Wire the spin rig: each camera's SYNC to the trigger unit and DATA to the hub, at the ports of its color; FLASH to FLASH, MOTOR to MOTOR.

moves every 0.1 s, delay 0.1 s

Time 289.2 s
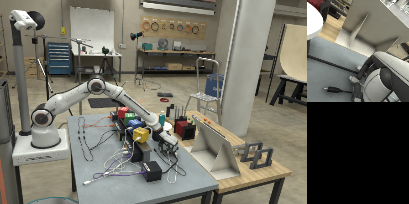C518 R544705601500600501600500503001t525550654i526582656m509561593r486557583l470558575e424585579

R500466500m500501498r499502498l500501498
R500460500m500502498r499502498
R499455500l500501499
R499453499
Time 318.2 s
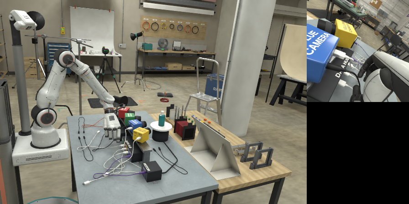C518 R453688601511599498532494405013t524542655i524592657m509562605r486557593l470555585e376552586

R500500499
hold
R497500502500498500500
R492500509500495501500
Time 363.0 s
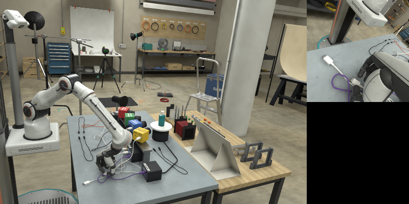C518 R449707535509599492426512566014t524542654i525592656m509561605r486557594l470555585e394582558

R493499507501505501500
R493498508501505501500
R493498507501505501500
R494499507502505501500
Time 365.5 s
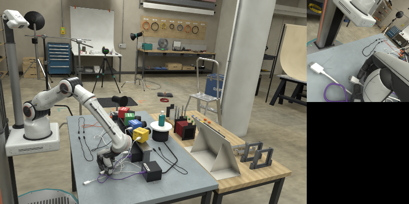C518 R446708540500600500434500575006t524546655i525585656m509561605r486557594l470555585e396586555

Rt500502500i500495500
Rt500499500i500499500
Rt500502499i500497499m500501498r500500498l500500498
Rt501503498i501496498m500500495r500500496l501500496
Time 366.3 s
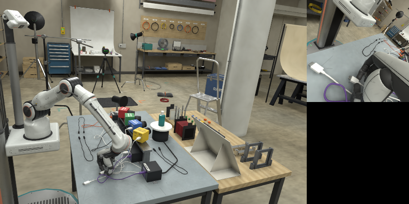C518 R446708540500600500434500575003t525547654i526582656m509562598r486557588l470557579e395586555

Rm500500496r500501496l500501497
Rm500500496r500501496l500501497
R497497504t501506498i501495497m500501496l500501497
R492494511t501507497i501493496m500501497r499501497l500501497
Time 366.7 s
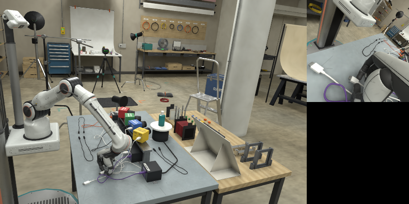C518 R446708540500600500434500575003t524548654i526581657m509562593r486558583l470558575e395585556

R489492517m500501497
R488490519t501508497m500501497r499502498l500501498
R489485518m500501498r500502498
R490477515
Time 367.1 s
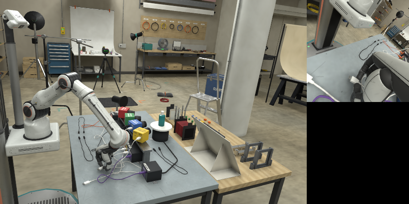C518 R442704548501600499434501575003t524548654i526581656m509563589r486559581l469559573e391578560

R492474513501497500500r500502498
R493478513501490501500
R494484513500485501500
R496490512500483501500
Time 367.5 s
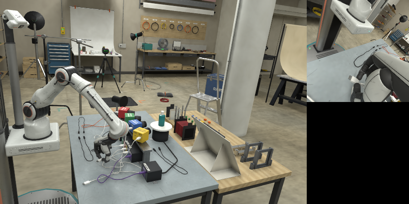C518 R439694554501600500425501566003t524548654i526581656m509564589r486561579l469559572e387572566

R496493512500482501500
R496493512500482501500
R495493512500483501500
R495493512500483501500
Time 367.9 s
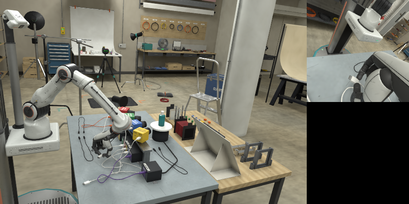C518 R438691559501600500410500544003t524548654i526581656m509564589r486561579l469559572e387570572

R496494512500482501500
R496494511500482500500
R496495512500482500500
R496496512499482501500
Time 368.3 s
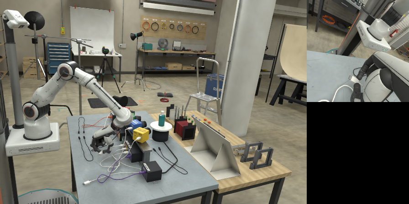C518 R437689564501600501402500517003t524548654i526581656m509564589r486561579l469559572e386567578

R496497512499482501500
R495497512500482500500
R495498511500482500500
R495499511500483500500
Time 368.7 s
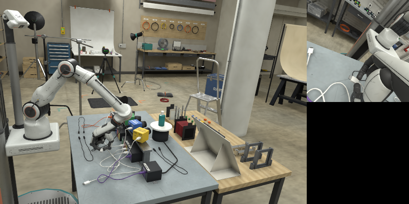C518 R435688569500600500401500489003t525548654i526581656m509564589r486561579l469559572e384565584

R496499512500483500500
R496499512500482501500
R496499512500482501500
R496499512500482500500
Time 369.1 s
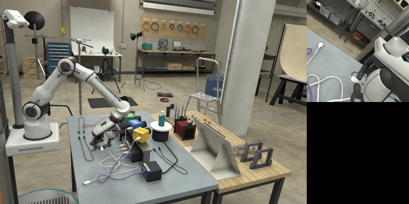C518 R434688574499600501407500463003t525548654i526581656m509564589r486561579l469559572e381563589

R495499511500482500500
R495499511499482500500
R495499512499482500500
R496499512500483500500
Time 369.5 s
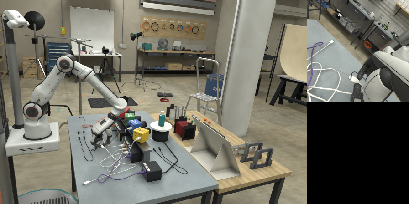C518 R432688579499600499421499438003t525548654i526581656m509564589r486561579l469559572e376560594

R496499511500483500500
R496500511500482500500
R495499512500482500500
R495499511500483500500
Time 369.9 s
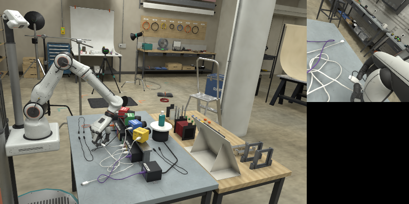C518 R431688585499600499441499419003t525548654i526581656m509564589r486561579l469559572e371557598

R496499511500483500500
R496500511500483500500
R495501512500482500500
R495502511500482500500
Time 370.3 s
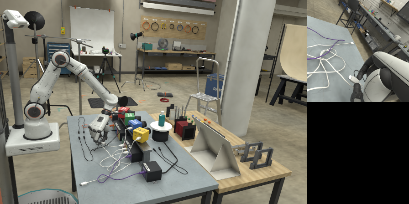C518 R429689590499600499464499407003t524548654i526581656m509564589r486561579l469559572e366555600

R496502511501482500500
R496503511501482500500
R496503511500482499500
R496504511500482499500
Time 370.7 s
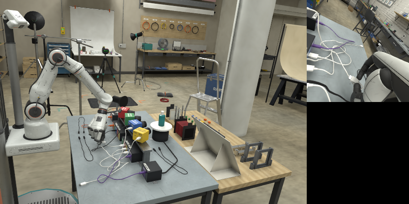C518 R428690595500600499492499400003t524548654i526581656m509564589r486561579l469559572e360553601

R495504511500483500500
R495504511500483500500
R496505511500482500500
R496504511501483500500
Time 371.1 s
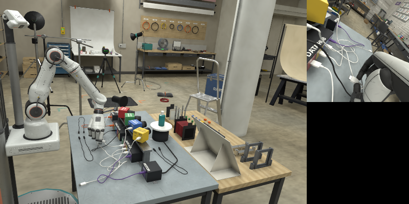C518 R427693600500600498519498402003t524548654i526581656m509564589r486561579l469559572e356551602

R496503510501485500500
R497503507500488499500
R498502504500493499500
hold
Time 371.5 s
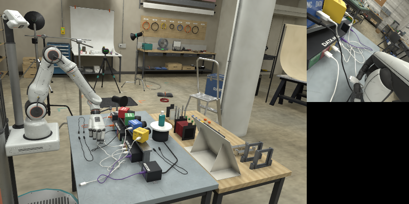C518 R426694604501600498537498407003t524548654i526581656m509564589r486561579l469559572e353550602

hold
R499499499501500500500
hold
hold
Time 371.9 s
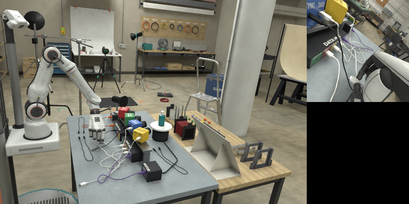C518 R426694604501600499537499407003t524548654i526581656m509564589r486561579l469559572e352550601

hold
R500500499
R501500499
R501500499
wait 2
